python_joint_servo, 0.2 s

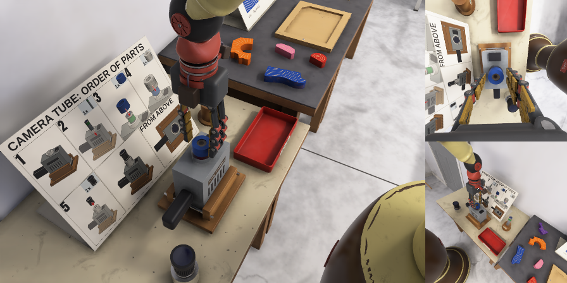R joints -2 6 34 101 0 39 -96, 524 23 202, -1 0 -100, -99 -14 1, 53. Torso joints 263. Camera 213 402 756, 39 -53 -75, -80 -60 0
arm.servo_j([-0.042, 0.108, 0.599, 1.761, 0.008, 0.678, -1.680])
arm.gripper.move(0.053)
torso.move(0.263)

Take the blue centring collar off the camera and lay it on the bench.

arm.servo_j([-0.044, 0.112, 0.606, 1.763, 0.002, 0.661, -1.668])
arm.gripper.move(0.030)
